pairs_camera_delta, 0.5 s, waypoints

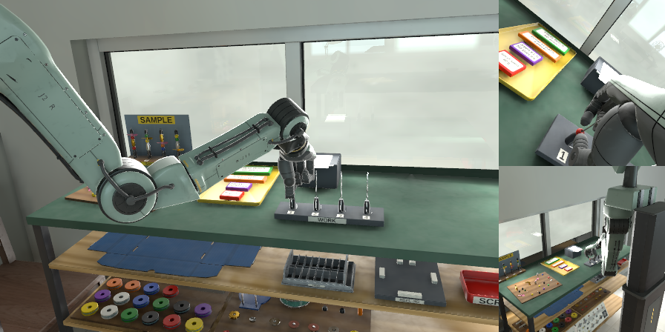R 110 71 1044, 8 92 37, 28 -38 88, 6, tips 22 38 129, 24 74 131, 8 52 88, -14 48 79. Base. Camera 466, -6 -94 -32

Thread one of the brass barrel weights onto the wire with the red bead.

position x=-2 y=-26 z=-9 grip=+1 thumb thumb_x=+0 thumb_y=+0 thumb_z=+0 index index_x=+0 index_y=-1 index_z=+0 middle middle_x=+0 middle_y=+0 middle_z=+1 ring ring_x=+0 ring_y=+0 ring_z=+0 | base forward=+0 left=+0 turn_left=+0.0
